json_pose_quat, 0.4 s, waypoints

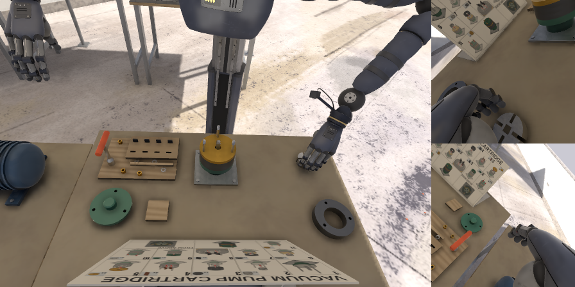R 421 -371 1150, 0 0 -100, 91 42 0, 96, tips 15 -27 114, 21 120 115, 4 121 116, -13 121 112, -28 117 92. L 292 370 877, -4 -12 -99, -95 30 0, 74, tips 15 -2 124, 21 -91 126, 4 -92 125, -12 -93 122, -26 -90 109. Base. Camera 864 145 1490, -65 -11 -75, -23 97 6
{"right": {"position": [0.421, -0.371, 1.150], "rotation": [0.000, -0.538, -0.843, -0.001], "gripper": 0.096, "thumb": [0.015, -0.027, 0.114], "index": [0.021, 0.120, 0.115], "middle": [0.004, 0.121, 0.116], "ring": [-0.013, 0.121, 0.112], "little": [-0.028, 0.117, 0.092]}, "left": {"position": [0.292, 0.370, 0.877], "rotation": [0.050, 0.590, -0.805, 0.038], "gripper": 0.074, "thumb": [0.015, -0.002, 0.124], "index": [0.021, -0.091, 0.126], "middle": [0.004, -0.092, 0.125], "ring": [-0.012, -0.093, 0.122], "little": [-0.026, -0.090, 0.109]}, "base": [0.000, 0.000, 0.000]}

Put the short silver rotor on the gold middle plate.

{"right": {"middle": [0.004, 0.121, 0.115], "little": [-0.028, 0.118, 0.091]}, "left": {"position": [0.291, 0.369, 0.864], "gripper": 0.075, "index": [0.021, -0.091, 0.125], "middle": [0.004, -0.091, 0.125], "ring": [-0.012, -0.094, 0.121], "little": [-0.027, -0.093, 0.108]}}
